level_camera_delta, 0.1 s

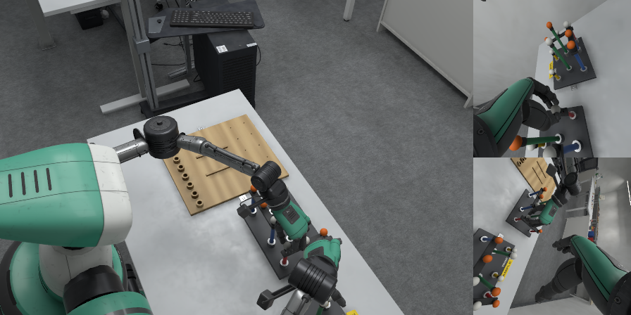R 204 883 396, 54 84 -4, -15 13 98, 96, tips 15 -12 123, 21 106 124, 4 106 125, -13 107 122, -28 104 102. L 143 1080 575, 0 100 0, -72 0 69, 13, tips 15 -31 124, 24 -59 125, 6 -59 125, -10 -42 56, -22 -42 51. Base. Camera 1211, 0 78 63, 100 -1 0

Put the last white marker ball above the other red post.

R500500500 L501510499500500500487t501490497i499506498m500505498r499499500l500500500 B500500500
